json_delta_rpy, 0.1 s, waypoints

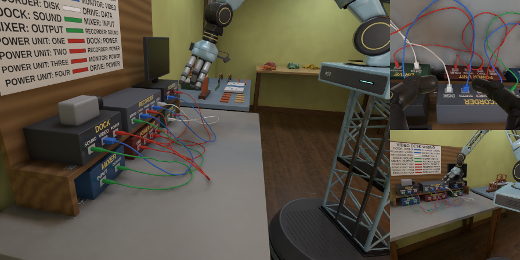R 724 -112 243, 31 -2 -95, 28 96 7, 53, tips 0 -39 162, 30 125 156, 0 37 165, -30 124 157. Camera 847 884 421, -12 -93 -35, -99 12 2

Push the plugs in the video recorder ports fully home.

{"arm": {"position": {"x": -24.9, "y": 9.3, "z": 18.1}, "rotation": {"roll": 0.5, "pitch": 0.1, "yaw": 0.2}, "grip": 0.36, "thumb": {"thumb_x": 0.0, "thumb_y": -0.6, "thumb_z": 0.1}, "index": {"index_x": 0.0, "index_y": -0.1, "index_z": 0.7}, "middle": {"middle_x": 0.0, "middle_y": 0.9, "middle_z": 0.5}, "ring": {"ring_x": 0.0, "ring_y": -0.9, "ring_z": 0.7}}}
